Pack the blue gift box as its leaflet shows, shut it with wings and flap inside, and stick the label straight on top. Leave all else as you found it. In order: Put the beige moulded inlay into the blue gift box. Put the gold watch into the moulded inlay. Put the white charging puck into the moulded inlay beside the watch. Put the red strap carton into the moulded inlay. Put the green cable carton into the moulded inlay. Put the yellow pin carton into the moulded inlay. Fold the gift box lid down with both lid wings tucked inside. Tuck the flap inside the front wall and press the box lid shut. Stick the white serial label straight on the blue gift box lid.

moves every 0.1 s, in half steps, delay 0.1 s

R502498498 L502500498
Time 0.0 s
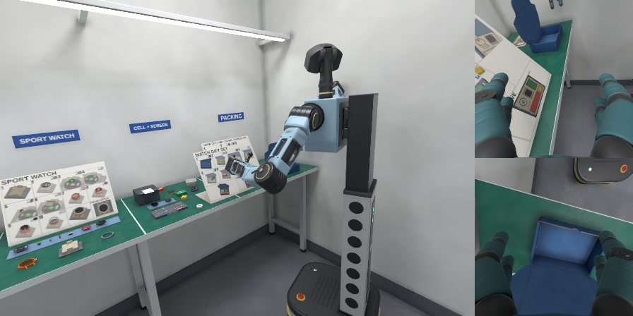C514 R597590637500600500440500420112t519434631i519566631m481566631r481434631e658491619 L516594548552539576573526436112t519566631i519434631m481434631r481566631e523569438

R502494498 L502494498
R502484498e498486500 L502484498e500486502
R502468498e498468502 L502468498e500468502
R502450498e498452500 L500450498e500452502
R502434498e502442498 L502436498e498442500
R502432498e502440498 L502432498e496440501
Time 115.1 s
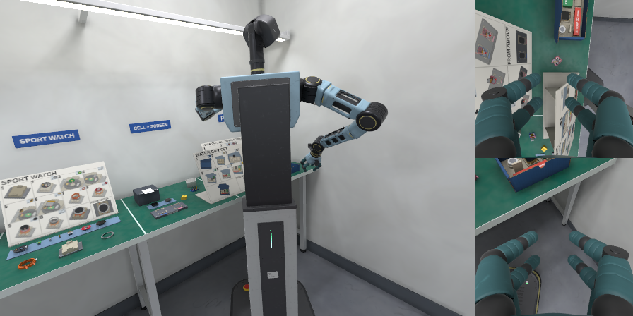C514 R585602568490576564599499516039t519472631i519527631m481528631r481473631e625524472 L500539620520598507566492425032t519524631i519476631m481476631r481524631e442507567

B461561554
B460563555
B459564555
B459564555
B459563555
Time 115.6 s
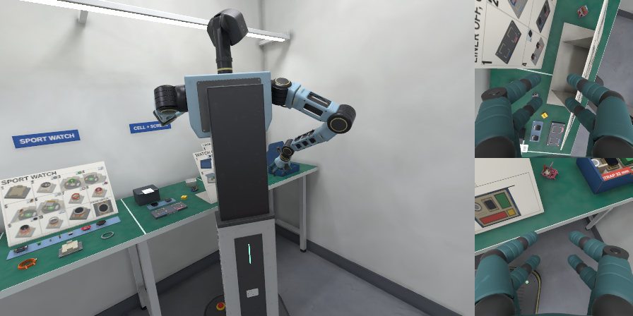C514 R536602556478576561593499536039t519472631i519527631m481528631r481473631e595524471 L443539590518598511579492440032t519524631i519476631m481476631r481524631e396507528

B459562555
B460561553
B462559552
B464556549
B466554547
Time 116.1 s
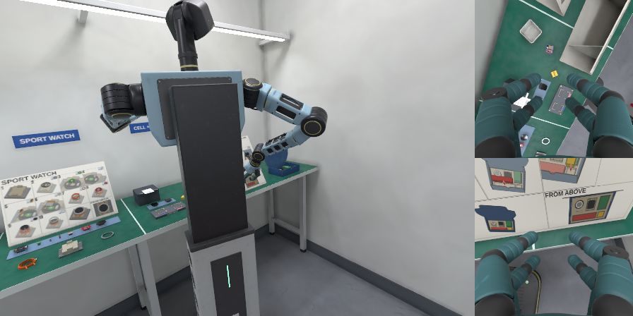C514 R493602536467576556585498552039t519472631i519527631m481528631r481473631e566524464 L395539552516598514589492456032t519524631i519476631m481476631r481524631e361507481

B468551544
B471546540
B474542536
B477538532
B480533528
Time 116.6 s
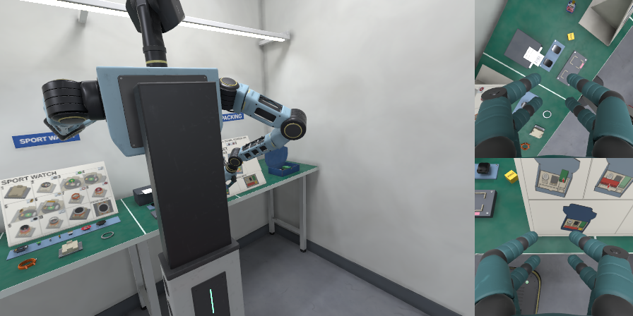C514 R467602519460576552578498563039t519472631i519527631m481528631r481473631e546524455 L368539522514598516594492467032t519524631i519476631m481476631r481524631e340507443

B483527524
B487521519
B490516514
B494510508
hold
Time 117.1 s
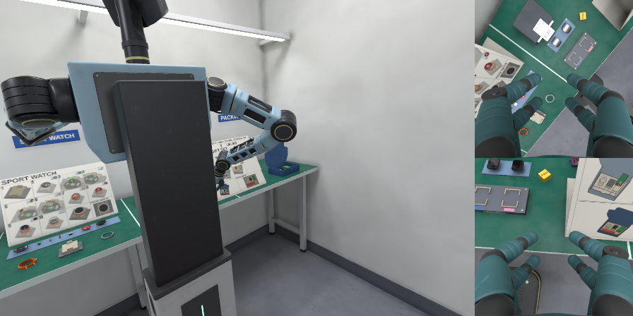C514 R455602509457576549574498568039t519472631i519527631m481528631r481473631e538524450 L355539505513598517596492474032t519524631i519476631m481476631r481524631e333507425

hold
hold
R466508516495514495500 L503538504500502502500
R428514528490528490500 L502576502501504504500
R393518540486538486500 L501610504501506504500
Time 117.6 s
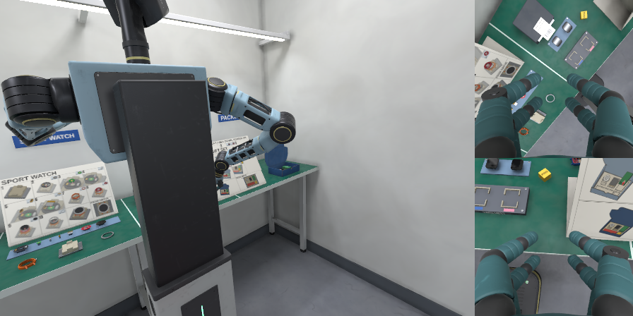C514 R449604512464579550580498561039t519472631i519527631m481528631r481473631e534530451 L356546507512598517596493472032t519524631i519476631m481476631r481524631e334509425

R382518544481542485500 L499622508503508506500
R378518545481542485500e342622539 L502626510503508506500
R380518547481542485500e329602543 L506624511503508506500
R385516552481542485500e322576550 L506624509503508506500
R394512558482542487500 L506624509503508506500
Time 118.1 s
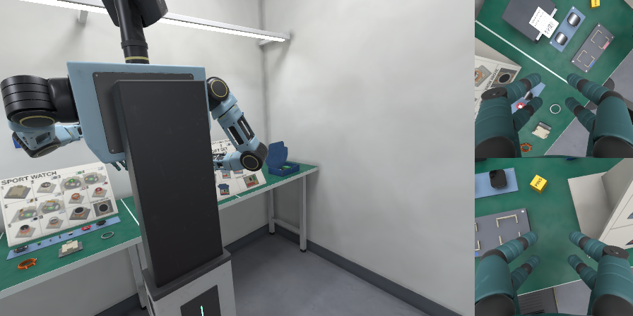C514 R427609523488588546594495534039t519472631i519527631m481528631r481472631e503555458 L357571510510598517594496467032t519524631i519476631m481476631r481524631e338518424

R407508573482542491500 L506624509503508508500
R419504587483542497500 L505618507
R434500604484544503500 L503584506503504506500
R449498618483544507500 L502546502
R461496626483546509500e384448593
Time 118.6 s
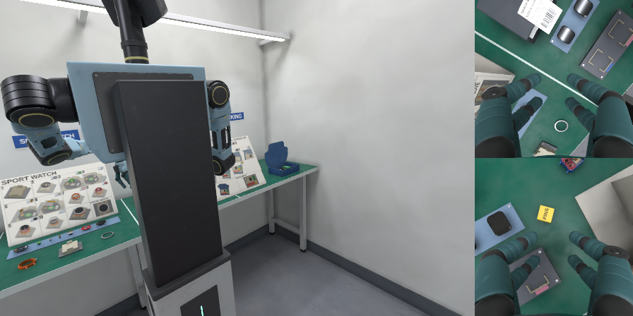C514 R412610543502593536600496505039t519472631i519527631m481528631r481472631e472556472 L357590511507598518593500464032t519524631i519476631m481476631r481524631e344525426

R468494625486544511500e395432597
R479492591491532508500
hold
hold
hold
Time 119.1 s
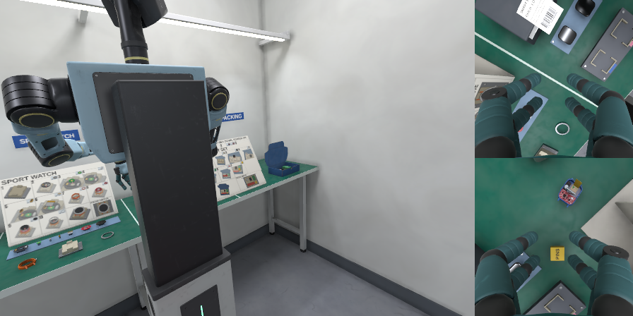C514 R409610558504595530599499488039t519472631i519527631m481528631r481472631e458547485 L357590511507598518593500464032t519524631i519476631m481476631r481524631e344525426

L501498496
hold
R502500500
hold
L499500496
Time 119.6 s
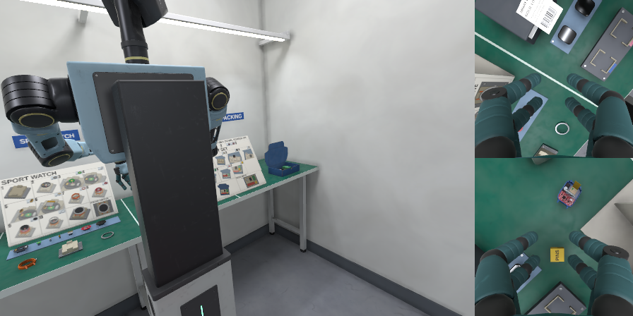C514 R409610558504595531599500488039t519472631i519527631m481528631r481472631e459547485 L357590511507598518593500464032t519524631i519476631m481476631r481524631e344525426

hold
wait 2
R506528487500500502500 L500498498
R509556480
R510566478
R508554485
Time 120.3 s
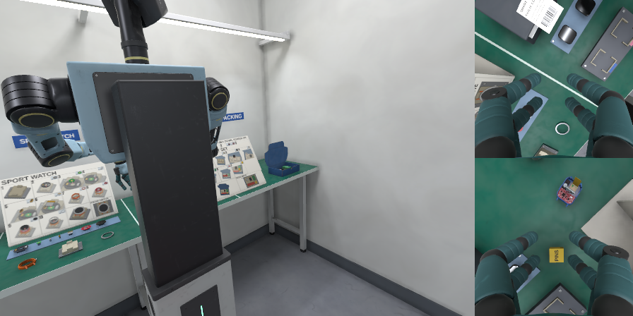C514 R410615556503595531599500488039t519472631i519527631m481528631r481472631e459548483 L357590511507598518593500464032t519524631i519476631m481476631r481524631e344525426

R504540489
R501532494
R501522496
hold
hold
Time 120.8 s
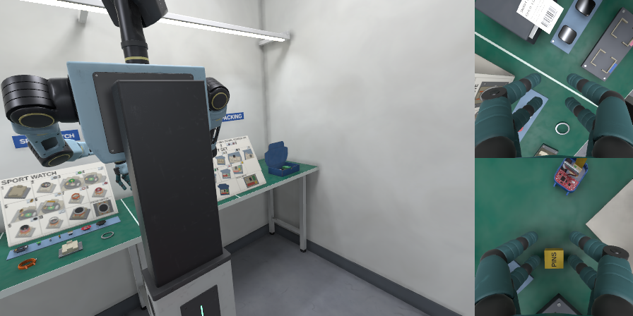C514 R410623555503595531599500488039t519472631i519527631m481528631r481472631e458548483 L357590511507598518593500464032t519524631i519476631m481476631r481524631e344525426

hold
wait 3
R497496496
hold
hold
hold
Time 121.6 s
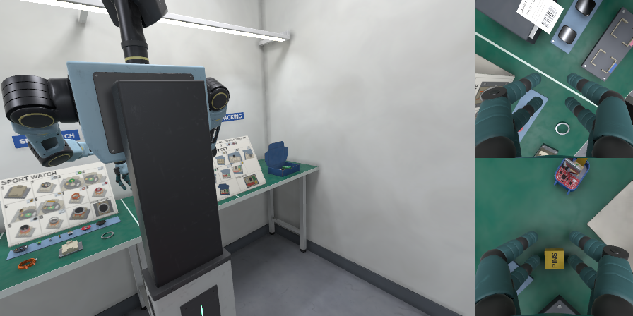C514 R410623555503595531599501488039t519472631i519527631m481528631r481472631e457548483 L357590511507598518593500464032t519524631i519476631m481476631r481524631e344525426

hold
Rt500505500i500495500m500495500r500505500
hold
Rt500505500i500495500m500495500
R502498498t500505500i500496500m500495500r500505500
Rt500507498i500490497m500490497r500510497
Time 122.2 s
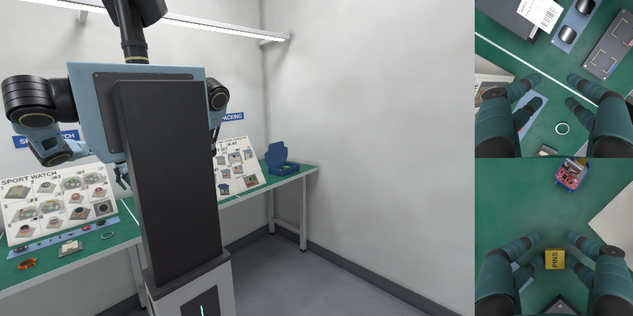C514 R410623555503595531599501488026t519479631i519521631m481522631r481478631e457548483 L357590511507598518593500464032t519524631i519476631m481476631r481524631e344525426

Rt500502500i500498500m500497500r500503500
Rt500506498i500490497m500489497r500510497
Rt500498501i500503501m500499500r500501501
L510500478506498499500e480506477
L529502442516492499500e450524429
R502486498m500499500 L547504407528488499500
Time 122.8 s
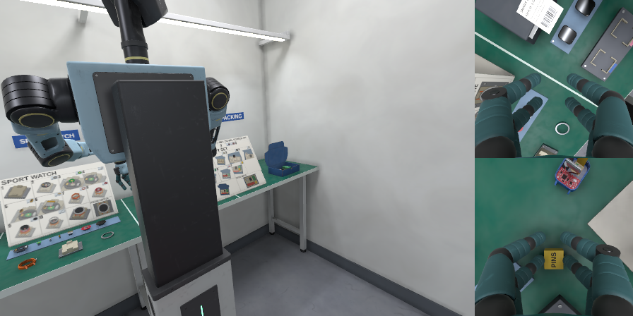C514 R410623555503595531599501488022t519480631i519519630m481521631r481479632e457547483 L358590509506598521594502465032t519524631i519476631m481476631r481524631e341526422

R501466496 L559504382534484496500
R503440491504496497500r500503499 L564504374536484496500
R508416485511488494500m500498500 L566504373536484496500
R518418462518480489500e559532466 L564506376534482496500
R533442430524474486500e582542446 L560506374530478497500
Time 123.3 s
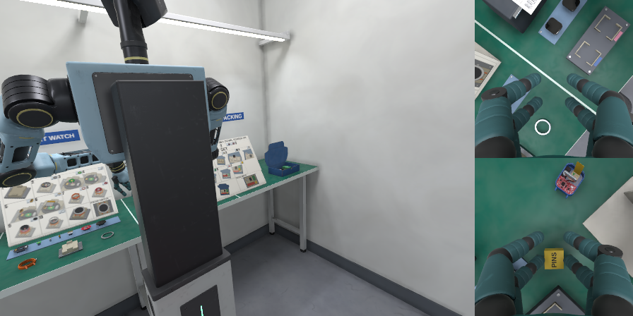C514 R410614554503594534600499492024t519480631i519520631m481521632r481479631e463551480 L368591488504590543597507476032t519524631i519476631m481476631r481524631e331535394

R544472399524472486500m500497499r500503499e597544429 L554506373522472496500
R551490382524472486500e604538420 L545506371511464496500
R554498375522474486500e606526419 L532504391504466497500
R556502375522474486500m500496499e605514423 L519502432
R556504377514472487500e600502434 L507502468
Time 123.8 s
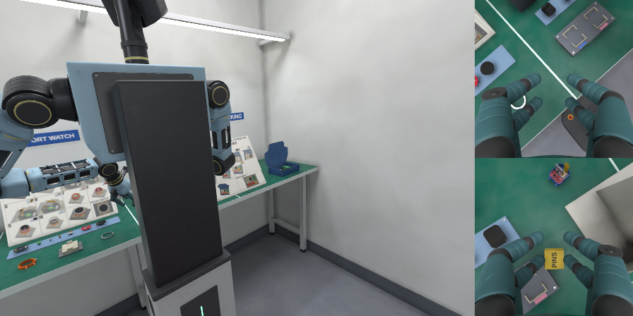C514 R420608531504586551599488511024t519480631i519520631m481521631r481480631e484558464 L377592463495585553600507498032t519524631i519476631m481476631r481524631e332538375

R557504379500470488500e596492445 L503502491498496500500
R557502379486468486500m500496499e588486457
R557500379479466485500e583480464
R557500379477466486500e578476469
R557500379475466486500m500495499e575472473
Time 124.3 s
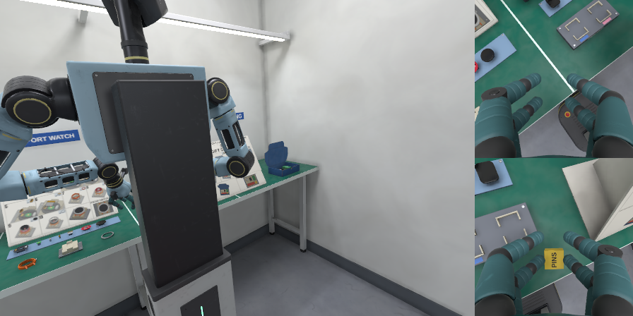C514 R431608507500588547592482534024t519480631i519520631m481521631r481480631e502556454 L377592462494585552600507500032t519524631i519476631m481476631r481524631e332539374

R548500399480472487500r500504499
R531500434486482490500
R515502469493490495500
Rm500495498
hold
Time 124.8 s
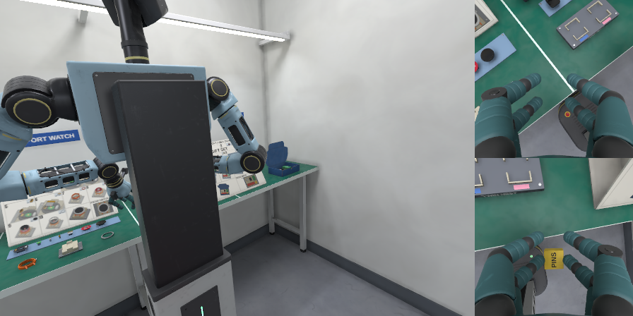C514 R436608494499592539586481547024t519480631i519520631m481520631r481479631e510552451 L377592462494585552600507500032t519524631i519476631m481476631r481524631e332539374

hold
Rr500505499
hold
hold
R502500500 L502500498
hold
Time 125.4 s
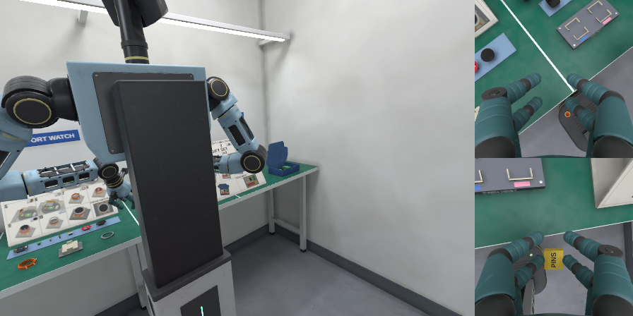C514 R436608494499592538586481547024t519480631i519520631m481520631r481479631e510552451 L377592462494585552600507500032t519524631i519476631m481476631r481524631e332539374

hold
Rr500506498
Rm500496499
L502498498
Rm500495499 B500498500
B500496500
Rm500495499 B500495500
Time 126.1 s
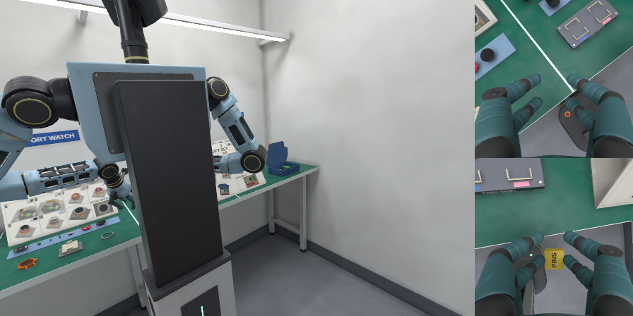C514 R437608494500592538586481547024t519480631i519520631m481520631r481480631e511552452 L377592462495585552600507500032t519524631i519476631m481476631r481524631e332539375

B500493499
B500492499
Rm500494499r500506499 B500491499
B500490499
L502500498 B500489499
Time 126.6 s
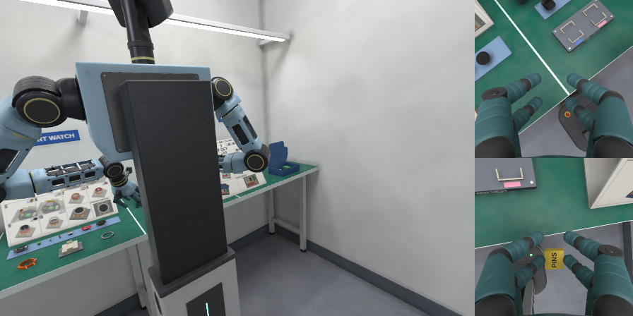C514 R441608497500592538586481547024t519480631i519520631m481520631r481480631e514552454 L382592465495585552600507499032t519524631i519476631m481476631r481524631e336539378

B501489499
B501490499
Rr500506498 B500490499
B500491500
Rm500493498 B500491500
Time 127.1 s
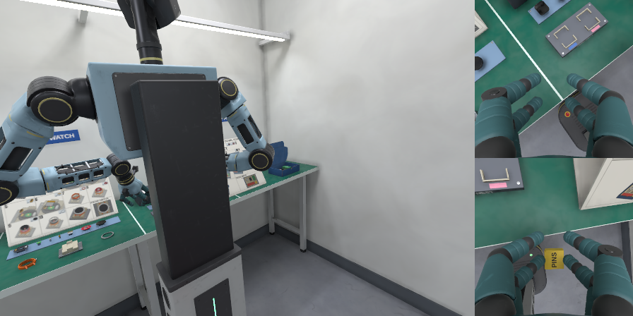C514 R445609500500592538586481547024t519480631i519520631m481521632r481480631e519552457 L386592469495585552600507499032t519524631i519476631m481476631r481524631e340539381

B500492499
B500494499
B500496500
B500497500
hold
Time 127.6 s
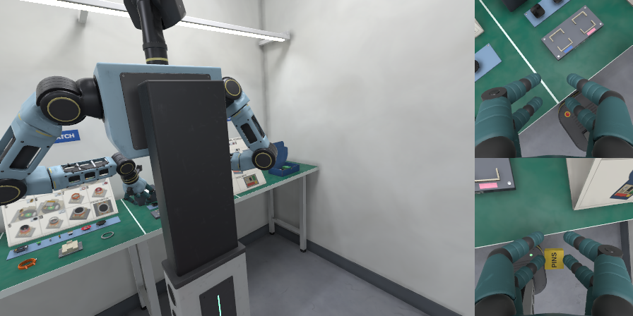C514 R448609502500592538586481547024t519480631i519520631m481520631r481480631e521552459 L388592470495585552600507499032t519524631i519476631m481476631r481524631e342539383

hold
B500498500
B500496500
Rm500493497 B500494499
B501493499
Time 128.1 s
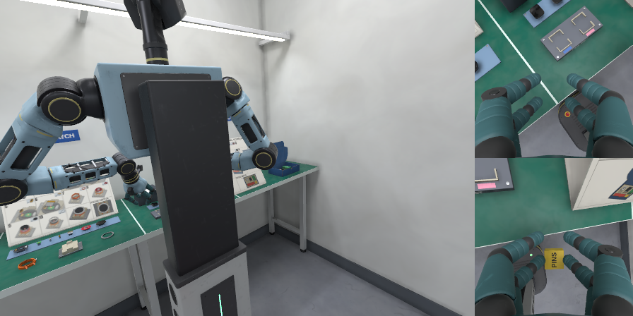C514 R449608503500592538586481547024t519480631i519520631m481520631r481480631e522552460 L389592471495585552600507499032t519524631i519476631m481476631r481524631e344539384

Rm500493497 B501492499
Rm500493498 B500491499
B500490499
B500489499
B500489499
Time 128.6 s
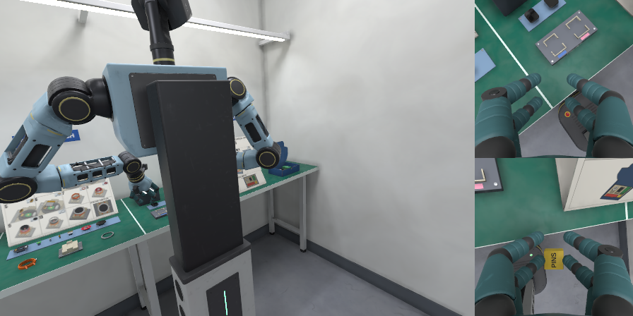C514 R453608506500592538586481546024t519480631i519520631m481520631r481480631e526552462 L393592474495585552600507498032t519524631i519476631m481476631r481524631e347539388

B500490499
B501490499
Rr500507498 B501490499
Rm500493499 B500491500
B500493500
